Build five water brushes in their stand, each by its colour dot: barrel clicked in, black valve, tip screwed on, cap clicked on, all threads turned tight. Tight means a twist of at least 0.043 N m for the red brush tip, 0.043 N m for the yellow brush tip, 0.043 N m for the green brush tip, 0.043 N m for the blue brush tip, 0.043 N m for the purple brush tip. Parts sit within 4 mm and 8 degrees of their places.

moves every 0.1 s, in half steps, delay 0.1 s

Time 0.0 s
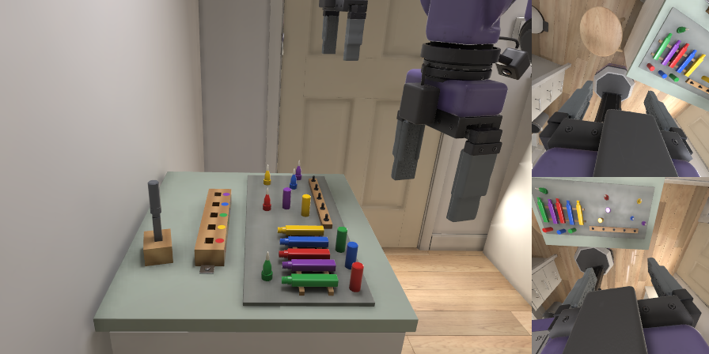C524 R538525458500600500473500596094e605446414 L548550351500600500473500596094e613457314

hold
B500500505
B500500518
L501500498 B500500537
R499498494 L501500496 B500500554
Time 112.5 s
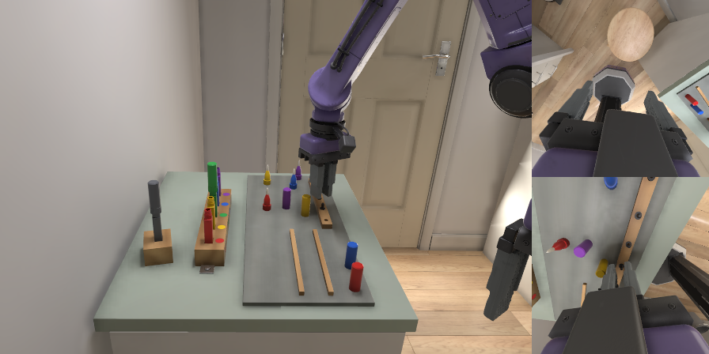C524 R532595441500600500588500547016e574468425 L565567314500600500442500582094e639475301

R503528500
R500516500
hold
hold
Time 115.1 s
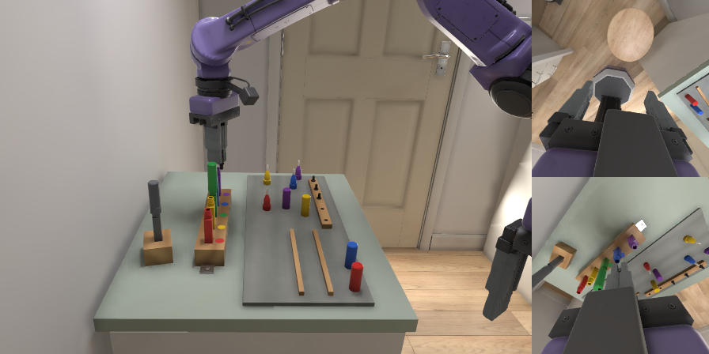C524 R477575435501600500548500588005e555485427 L565567314500600500442500582094e639475301

hold
hold
hold
hold
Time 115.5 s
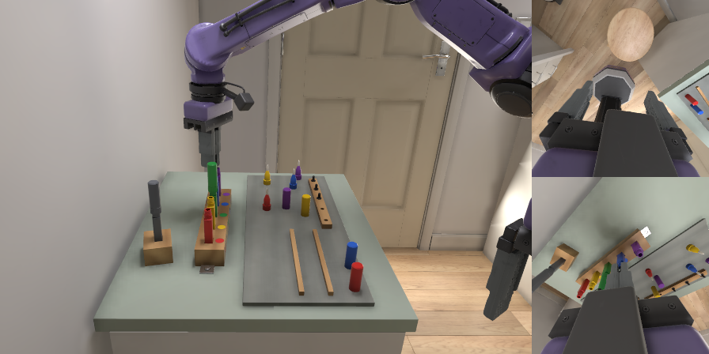C524 R475576435500600500545500589005e552489428 L565567314500600500442500582094e639475301

R501506498
R501512498
R501516498
R500518500
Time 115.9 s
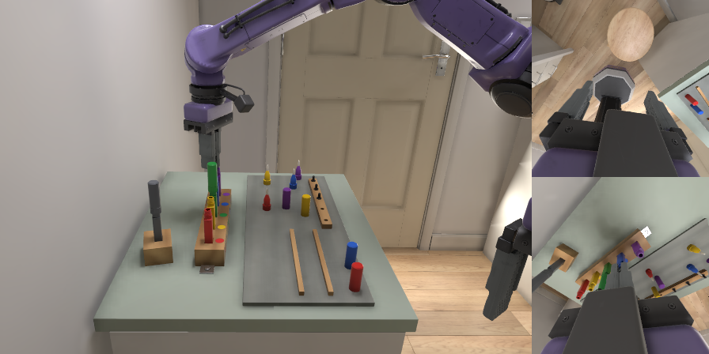C524 R475578435500600500545500589005e552489428 L565567314500600500442500582094e639475301

R500520500
R500518500
R500514500
hold
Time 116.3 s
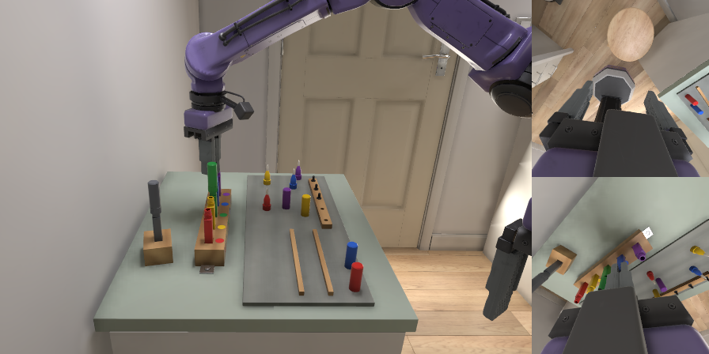C524 R475581435500600500545500589005e551490427 L565567314500600500442500582094e639475301

hold
hold
R500502500500500500512
hold
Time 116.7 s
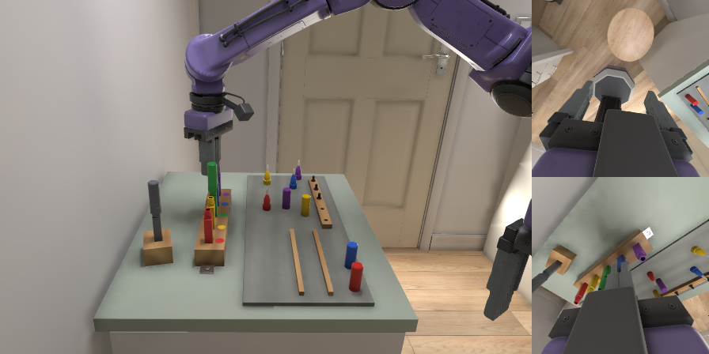C524 R475581435500600500545500589005e551491427 L565567314500600500442500582094e639475301

R500502500
hold
R502496501500498500500
R505476504500494500500
R515456511500490500510
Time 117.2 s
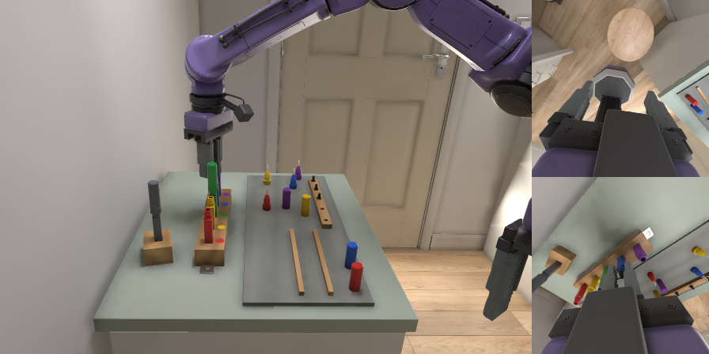C524 R475581435500600500545500589017e551491427 L565567314500600500442500582094e639475301

R539452531500482500500
R567462551500474500500
R590484570500468500500
R599500578500466500500
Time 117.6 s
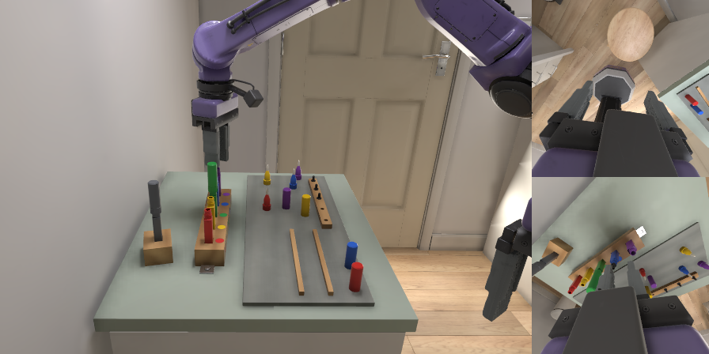C524 R480575439500600500537500593027e556484430 L565568314500600500442500582094e639475301

R602514581501466498500
R602524578500466497500e553464543
R600532577500466497500e544470522
R600536577501466498500e532474503
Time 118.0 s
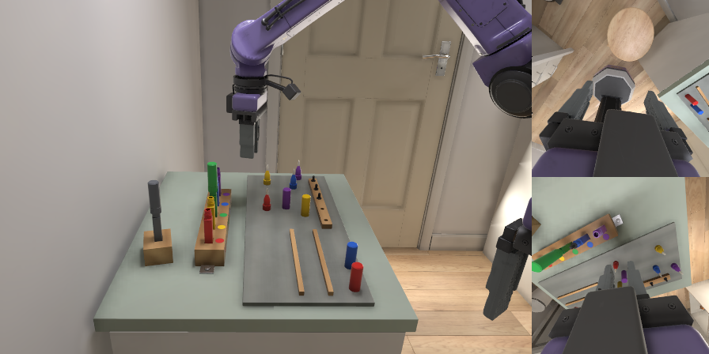C524 R496576451500600500519500598027e566476439 L565567314500600500442500582094e639475301

R598540576500466500500e522480494
R593542572500466500500e512486494
R579546562500466500500e503498500
R559544548501466498500e496504505
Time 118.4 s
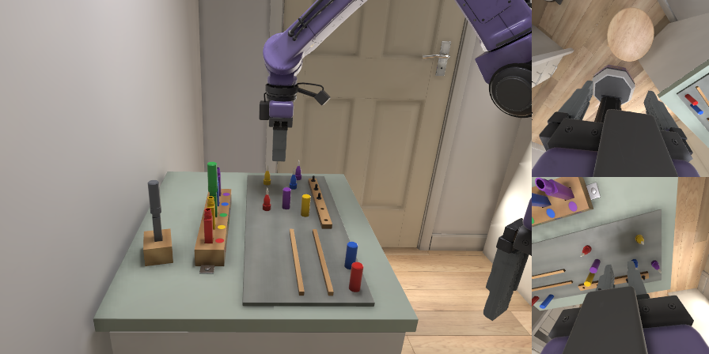C524 R512582463500600499500501600027e571472440 L565567314500600500442500582094e639475301

R536534528501476498500e494508505
hold
R506506505
hold
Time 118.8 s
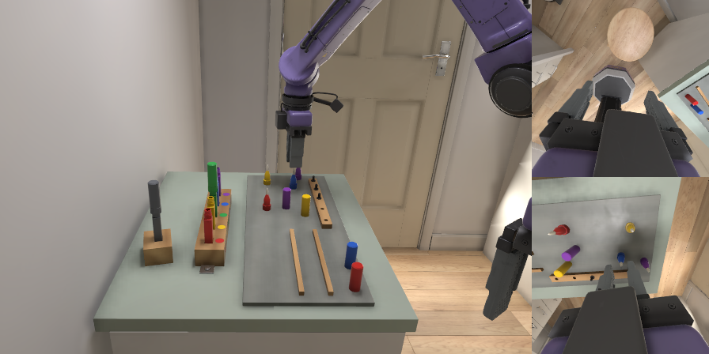C524 R520588470500600499485501599027e570473441 L565567314500600500442500582094e639475301

hold
hold
R500530500e479514495
R499558502502500501500e462530498
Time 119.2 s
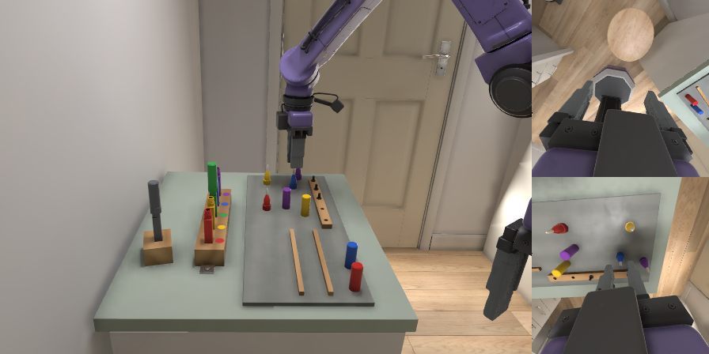C524 R520589470500600500485500599027e570473441 L565567314500600500442500582094e639475301

R500576500e455540505
R499572502e463538513
R500554500e475530514
R500536500e485522511
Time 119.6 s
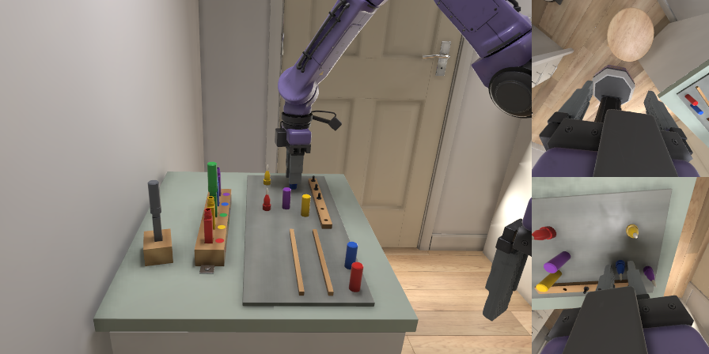C524 R520598470500600500485500599027e564478441 L565567314500600500442500582094e639475301

R501518498e491512506
Re496506502
hold
R500500500500500500474
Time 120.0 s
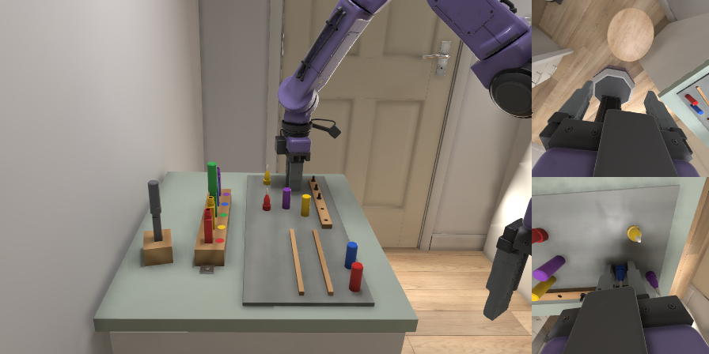C524 R520603470500600500485500599027e562481442 L565567314500600500442500582094e639475301

hold
hold
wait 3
R495478494500494500500
R483454486500488500500
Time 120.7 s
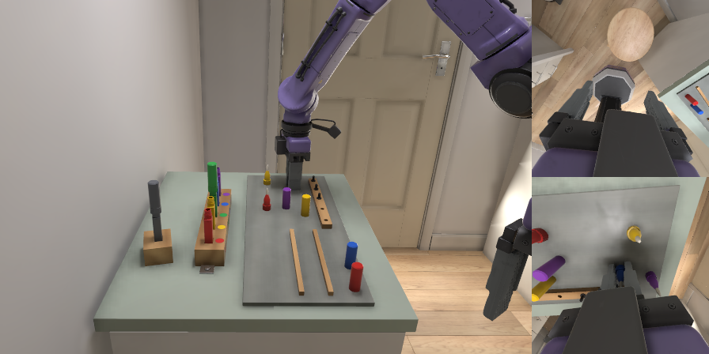C524 R520603470500600500485500599017e562481442 L565567314500600500442500582094e639475301

R462432468500480500500
R441426448500474500500
R425426434500468500500
R415430427500466500500
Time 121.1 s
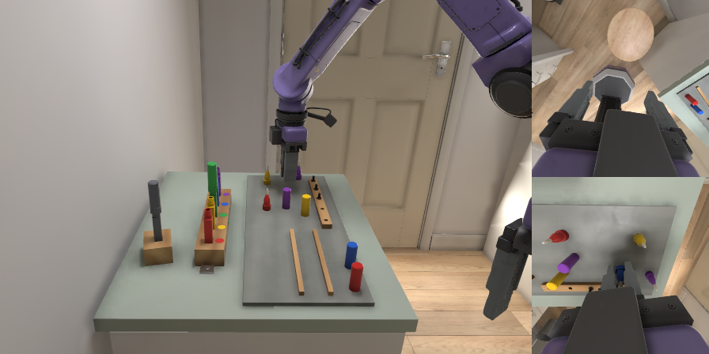C524 R515595466500600500476500597017e564477439 L565567314500600500442500582094e639475301

R412434424500466500500
R410436423498466499500
R410440420498466499500
R408444419499466502500
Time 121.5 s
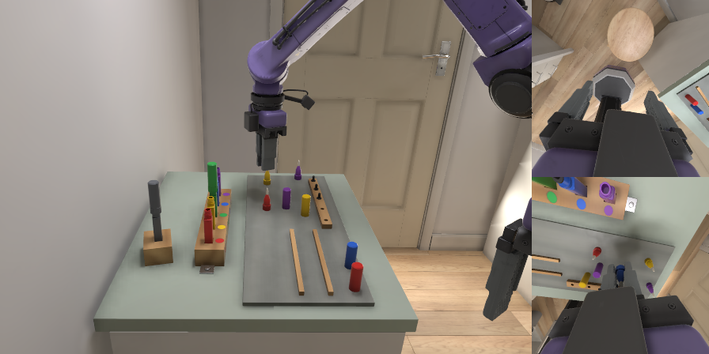C524 R501584454500600501458500591017e564476433 L565567314500600500442500582094e639475301

R406454418499466502500
R407464421499466502500
R420486430500466500500
R437508447500468500500
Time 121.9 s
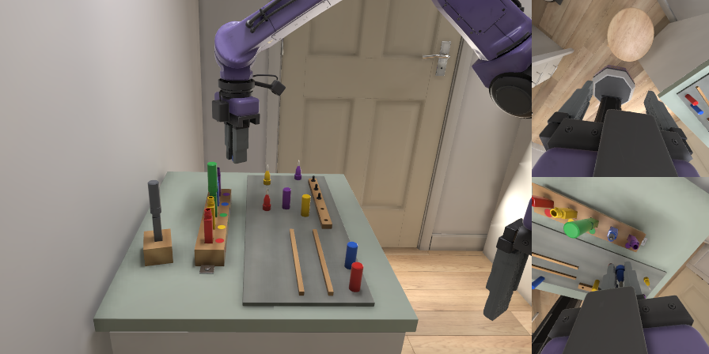C524 R488576443500600500443500582017e559481429 L565567314500600500442500582094e639475301

R462516468499476502500
R482512484
hold
hold
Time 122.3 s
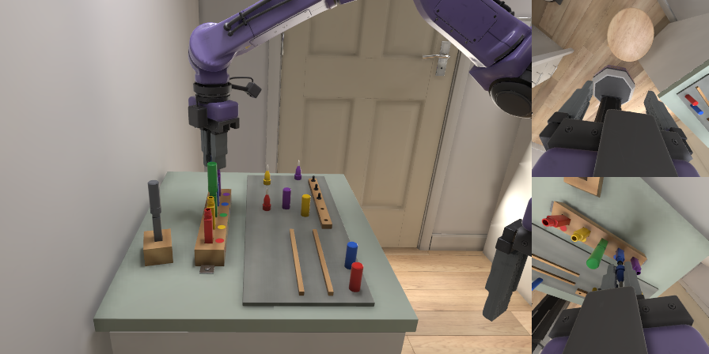C524 R477576434500600500430500571017e554487427 L565568314500600500442500582094e639475301

hold
hold
R500508500501500508500
R502516501501500516500
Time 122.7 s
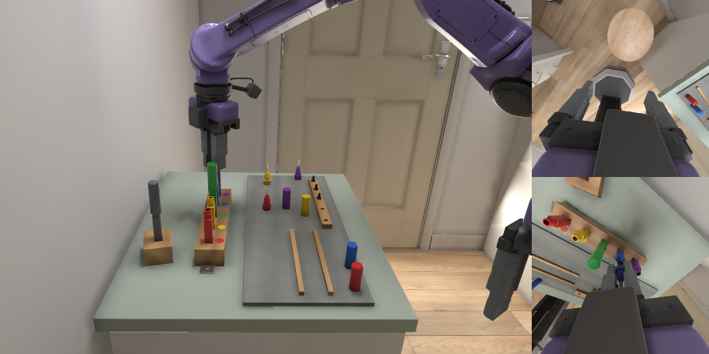C524 R478576434500600500429500571017e554487427 L565567314500600500442500582094e639475301

R503522500
R503522500500500510500
R501520498
R498518499499492502500
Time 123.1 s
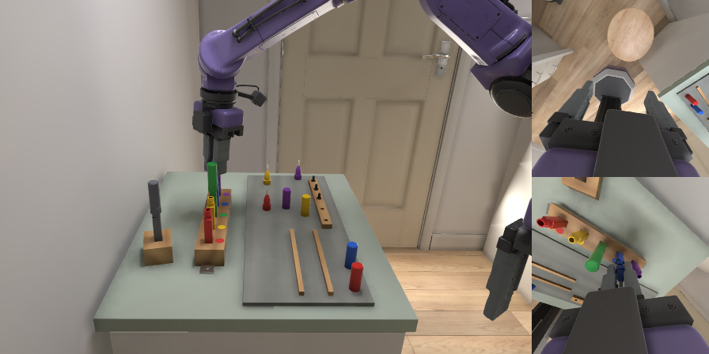C524 R478579434493600500430495571017e555485427 L565567314500600500442500582094e639475301

R498512499503454500500e497506510
R500506500507410500500
R502502501510374500500
R500500500510360500500
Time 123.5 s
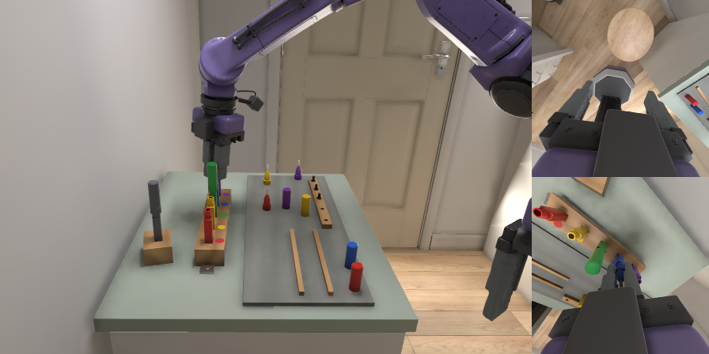C524 R478582434493600500417494556017e555486429 L565567314500600500442500582094e639475301

R500500500510356500500
R500500500512354501500
R500500500512352501500
R500500500512352501500
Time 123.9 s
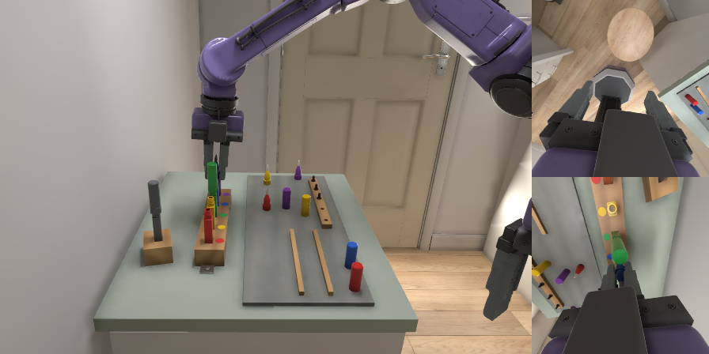C524 R478582434493600500402493480017e555487437 L565567314500600500442500582094e639475301

R500500500512354501500
R500500500512354501500
R500500500510354500500
R500500500510354500500
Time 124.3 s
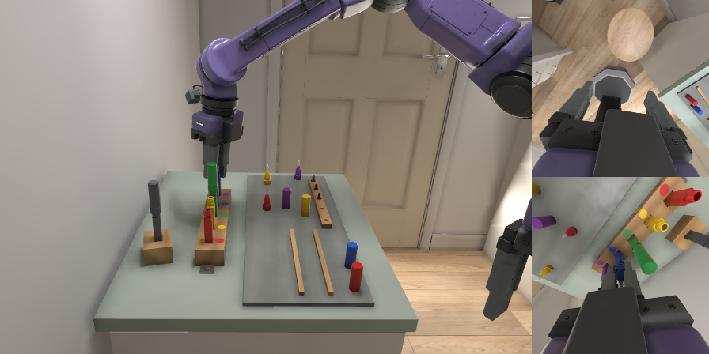C524 R478582434492600500440495420017e556491446 L565567314500600500442500582094e639475301

R500500500510354500500
R500500500510360500500
R500504500506398492500e492544529
R500506500503450485500
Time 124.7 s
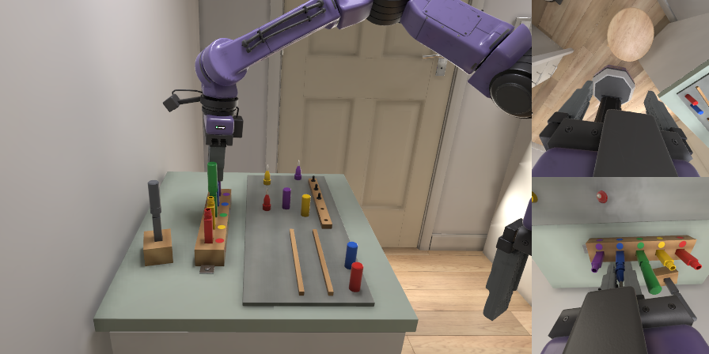C524 R478582434492600500518501402017e557496454 L565567314500600500442500582094e639475301

R500508500499526484500
R498506499500584490500
R500504500500624497500
R500504500501642498500
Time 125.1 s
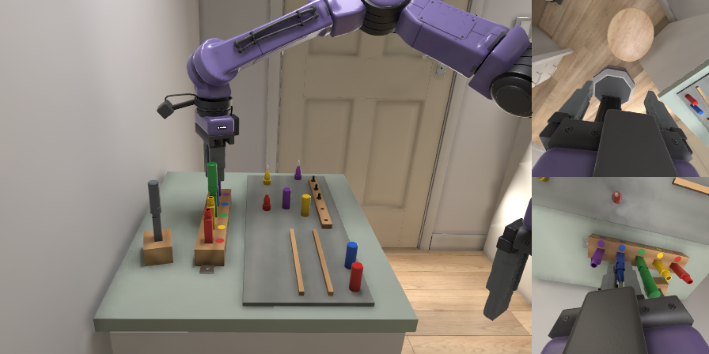C524 R477583434500600500534500406017e554500453 L565567314500600500442500582094e639475301

R502504501500646500500
R500504500500648500500
R501504498500648500500
R501504498498648499500
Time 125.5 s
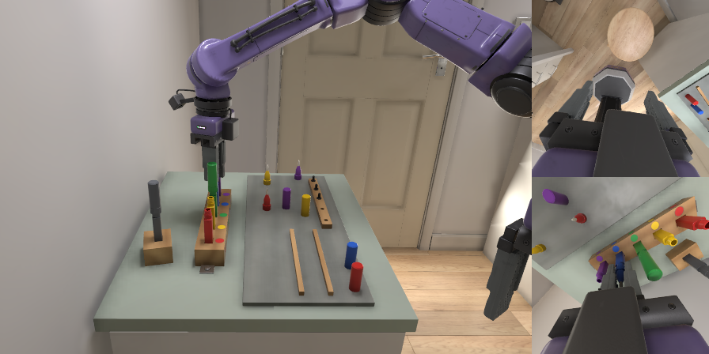C524 R477583434500600500458500409017e554495447 L565567314500600500442500582094e639475301

R501504498498648499500
R500504500498646499500
R500504500500648500500
R498504499500648500500
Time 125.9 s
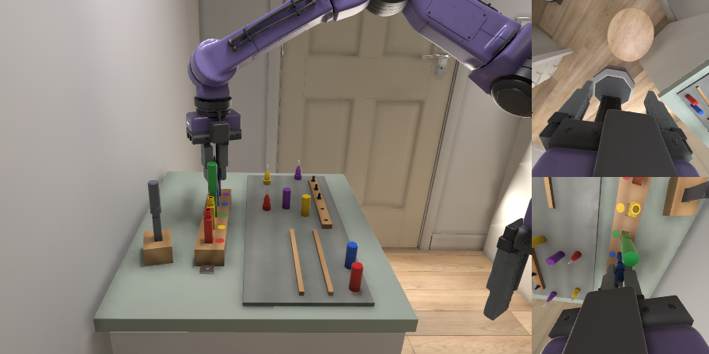C524 R478583434500600500405500469017e553491439 L565567314500600500442500582094e639475301

R498504499500648500500
R498504499500646500500
R498504499499646502500
R498504499499648502500
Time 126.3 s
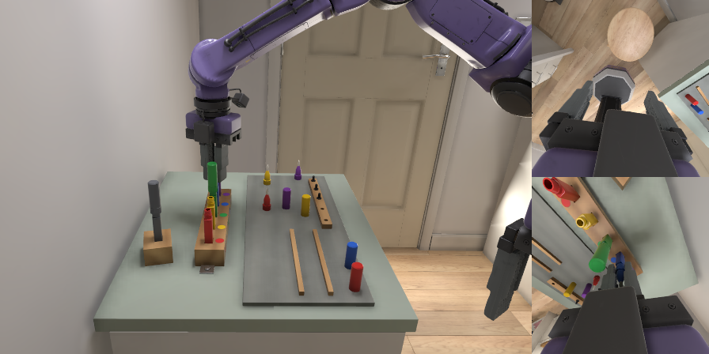C524 R478583434501600500412500548017e552490431 L565567314500600500442500582094e639475301

R498504499499648502500
R498502499500648500500
R498502499500648500500
R498502499500648500500
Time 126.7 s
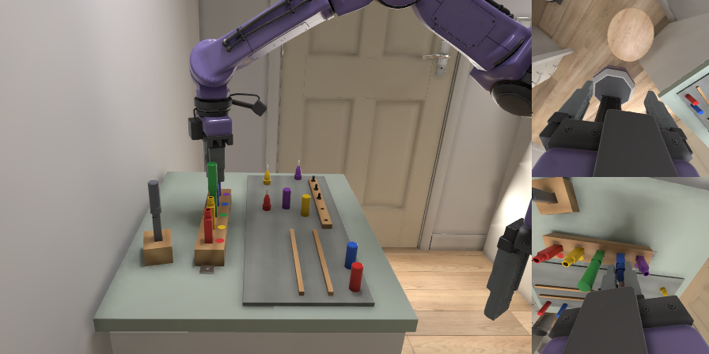C524 R478583434500600500464500593017e551490423 L565567314500600500442500582094e639475301

R498502499502648501500
R498502499502646501500
R498502499502646501500
R497502500499646502500
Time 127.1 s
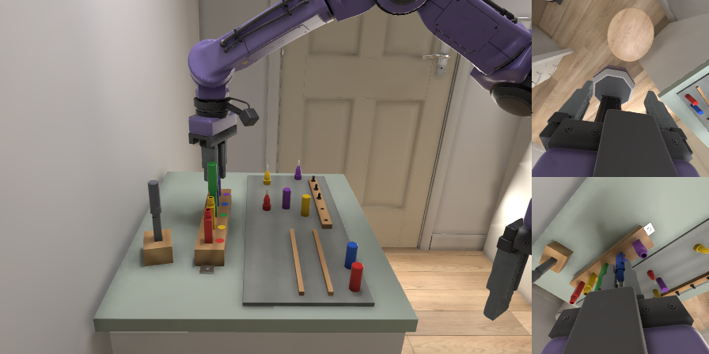C524 R478583434501600500553499585017e551491417 L565567314500600500442500582094e639475301

R499502502499648502500
R499500502499648502500
R500500500502648501500e497516463
R498500499502648501500
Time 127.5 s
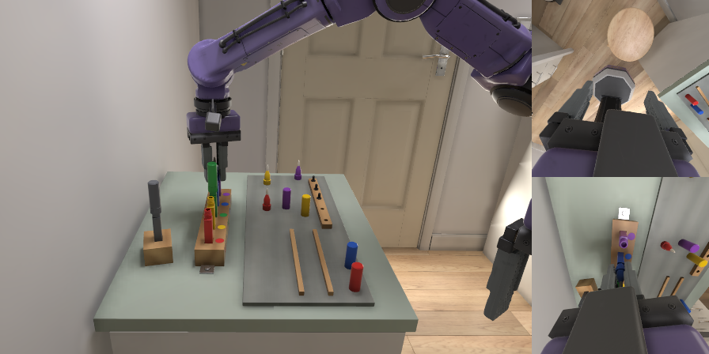C524 R478583434500600500598500520017e550493412 L565567314500600500442500582094e639475301

R498500499502646501500
R500500500500646500500
R500500500500644500500e497520470
R500500500500638500500
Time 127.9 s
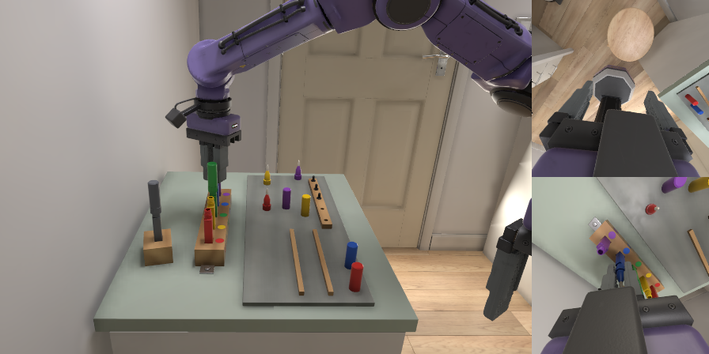C524 R478583434500600500582500442017e550495407 L565567314500600500442500582094e639475301

R500500500500600500500
hold
R500500500500520500500
hold
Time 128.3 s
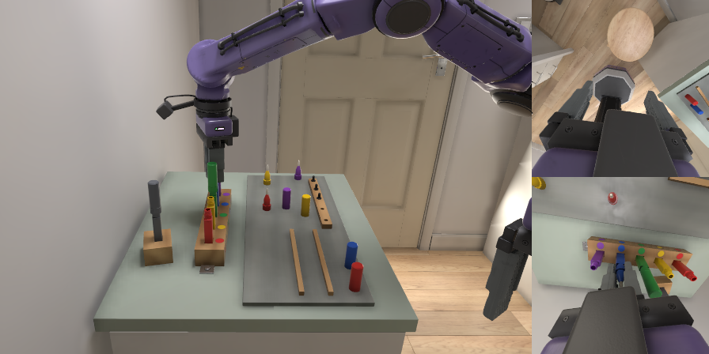C524 R478583434500600500535500406017e550497404 L565567314500600500442500582094e639475301

hold
hold
R500500500500500500510
R500500500500500500508
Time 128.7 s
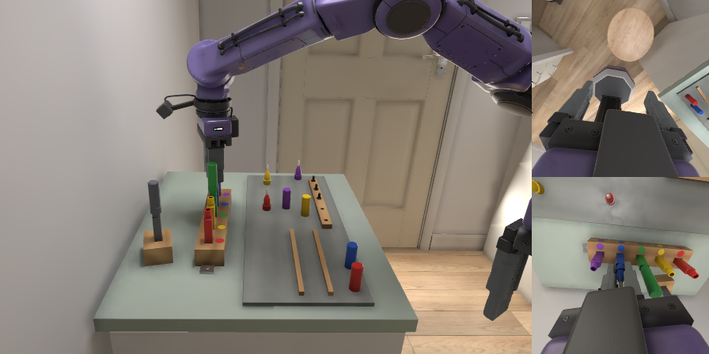C524 R478583434500600500530500405017e550498404 L565567314500600500442500582094e639475301

hold
hold
R500498500500476500500
R500498500500432500500
R500498500500390500500e503490510
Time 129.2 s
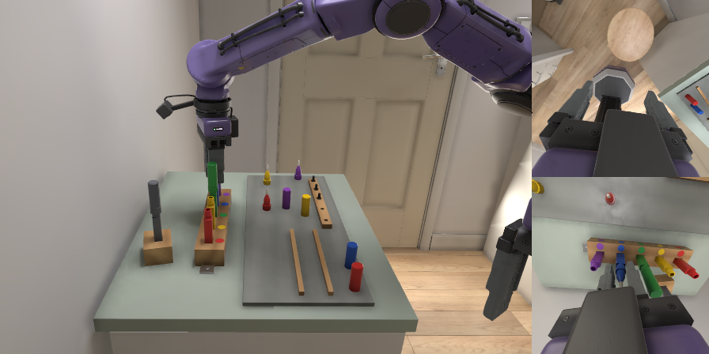C524 R478583434500600500532500405025e550498404 L565567314500600500442500582094e639475301

R502498501500366500500
R501498498500358500500
R501498498500354500500
R500500500500354500500e502488521
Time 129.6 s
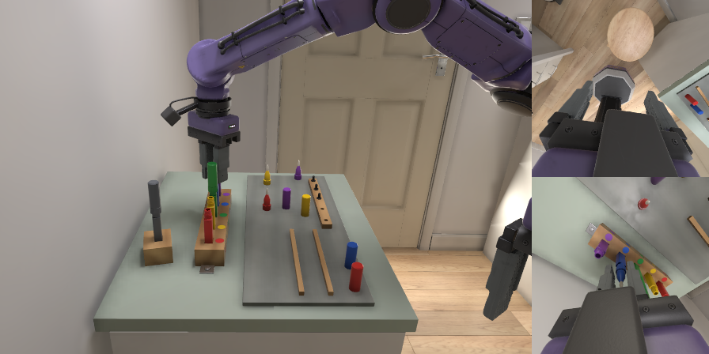C524 R478583434500600500583500444025e550496406 L565567314500600500442500582094e639475301

R500500500500354500500
R500500500500354500500
R500500500500354500500
R500500500498356499500
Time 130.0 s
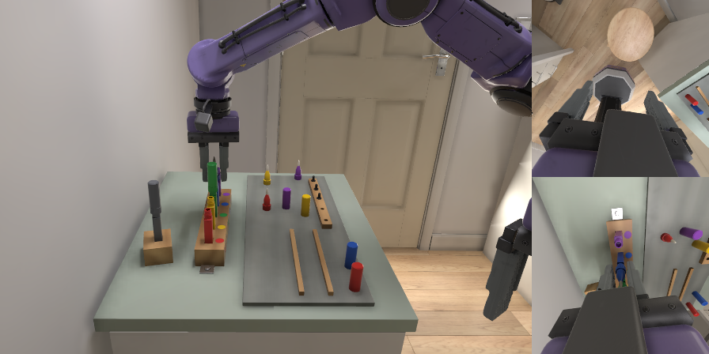C524 R477583434500600500597500523025e550494410 L565567314500600500442500582094e639475301

R502500501500356500500
R500498500500356500500e503490530
R502500501500354500500
R501498498500354500500
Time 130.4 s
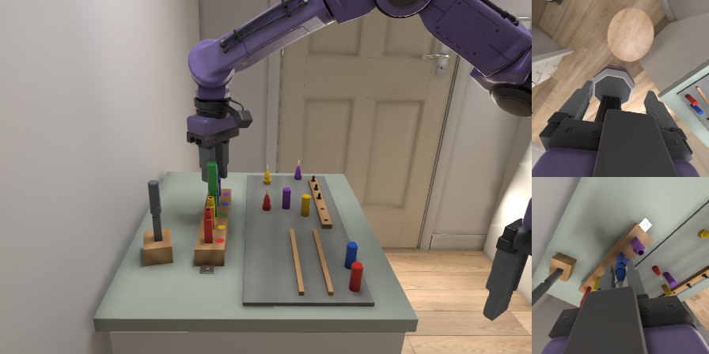C524 R478583434500600500551500586025e551491416 L565567314500600500442500582094e639475301

R501500498500354500500
R500498500500354500500
R500500500500356500500
R500500500500356500500
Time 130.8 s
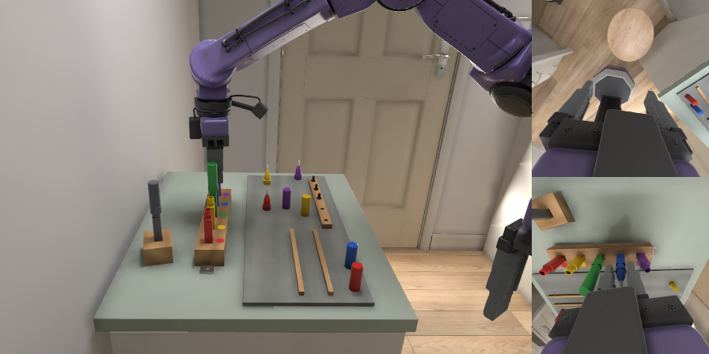C524 R478583434500600500472500596025e552490422 L565567314500600500442500582094e639475301

R501500498500356500500
R501500498500354500500
R500498500500354500500e502504541
R500500500500354500500
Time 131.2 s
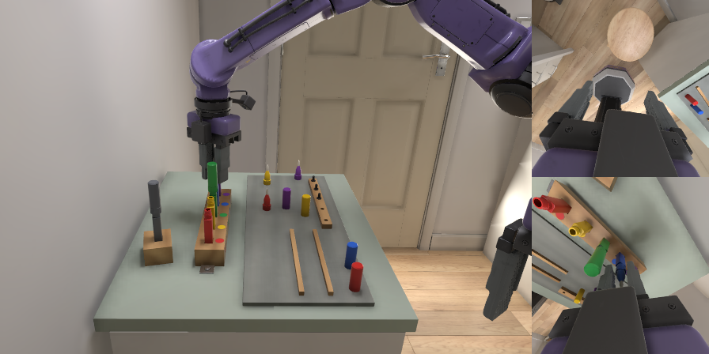C524 R478583434500600500416500554025e552490429 L565567314500600500442500582094e639475301

R500498500500356500500
R501500498500356500500
R500500500500356500500
R500500500500354500500
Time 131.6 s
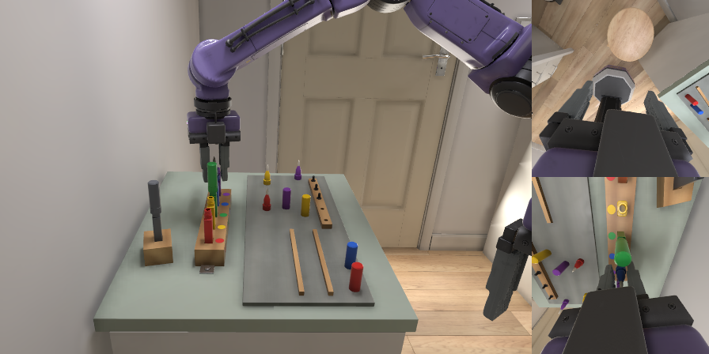C524 R478583434500600500406500467025e553491437 L565567314500600500442500582094e639475301

R500500500500354500500
R500498500500356500500
R500500500500356500500
R500500500500356500500
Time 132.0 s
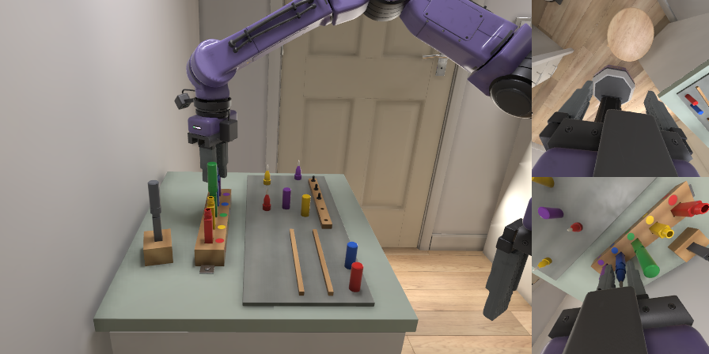C524 R478583434500600500451500413025e553494444 L565567314500600500442500582094e639475301

R500500500498354499500
R500500500500380500500e505538548
R500500500500422500500
hold
